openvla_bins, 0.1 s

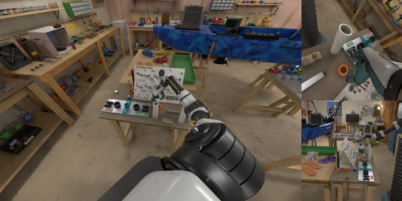R 63 1 805, 13 69 71, -94 31 -12, 18, tips 17 23 106, 17 69 108, 6 44 74, -10 40 66, -21 39 60. Base. Head -41 47. Camera 1546, 0 -68 -73

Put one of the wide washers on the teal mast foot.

142 139 123 129 109 114 38 128 126 130 127 131 130 128 128 130 128 128 128 128 128 129 128 128 128 128 128
